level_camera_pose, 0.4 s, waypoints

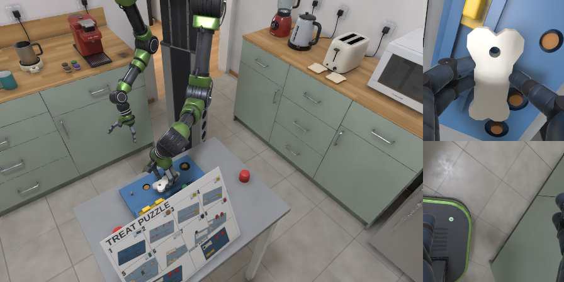R -466 1105 1116, -33 92 -20, -93 -29 21, 126, tips 0 -75 146, 12 74 147, -12 74 147. L -151 882 646, 4 99 -15, -82 12 56, 34, tips 0 25 144, 12 -26 146, -12 -26 146. Base. Camera 1826, 3 71 70, 100 -4 0
R383776529467592480407471521126t500500500i500500500m500500500 L462720411504599485418512556034t500500500i500500500m500500500 B500500500

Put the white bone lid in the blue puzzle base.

R384776529467592480407471521126 L437722408500600499438501578020t500484495i500515496m500514496
